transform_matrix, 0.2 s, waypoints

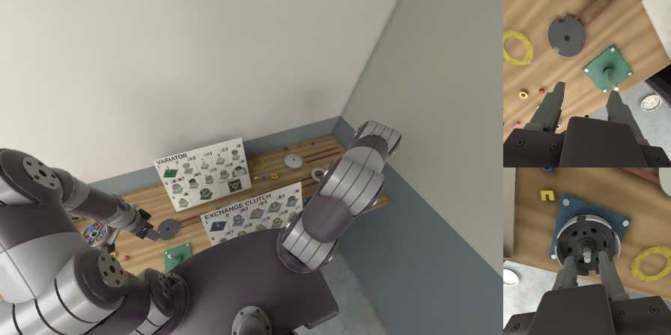R 237 -491 951, 0 0 -100, 49 -87 0, 33. L 311 269 1074, -1 -1 -100, -77 -64 1, 61. Base. Camera 9 -26 1755, 54 -19 -82, -34 -94 0
right matrix: 0.872 0.489 -0.004 0.237 0.489 -0.872 0.001 -0.491 -0.003 -0.003 -1.000 0.951; gripper: 0.033
left matrix: 0.642 -0.766 -0.006 0.311 -0.766 -0.642 -0.013 0.269 0.006 0.014 -1.000 1.074; gripper: 0.061
base: 0.000 0.000 0.000

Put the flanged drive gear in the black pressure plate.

right matrix: 0.872 0.489 -0.005 0.237 0.489 -0.872 0.001 -0.490 -0.003 -0.003 -1.000 0.951
left matrix: 0.682 -0.732 -0.004 0.296 -0.732 -0.682 -0.005 0.315 0.001 0.006 -1.000 1.050
